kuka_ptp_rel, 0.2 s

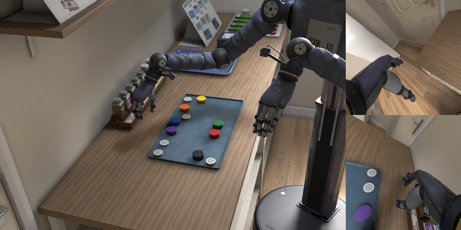R joints 18 39 10 80 43 -70 -15, 563 -510 987, 0 0 -100, 100 -1 0, 50, tips 15 14 124, 24 79 125, 6 79 125, -10 40 66, -21 39 59. L joints 76 29 -63 107 48 -98 64, 565 84 1205, 0 0 -100, -100 0 0, 96, tips 15 12 123, 21 -106 124, 4 -106 125, -13 -107 122, -28 -104 102. Torso joints 847. Base. Camera 1422 618 1882, -56 -63 -54, -71 70 -7

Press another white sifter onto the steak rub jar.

R: PTP_REL {A1 -2.26, A2 -2.43, A3 -2.41, A4 1.86, A5 0.86, A6 2.09, A7 -3.14}
L: PTP_REL {A1 0.00, A2 -0.02, A3 -0.01, A4 -0.05, A5 -0.01, A6 0.02, A7 -0.02}
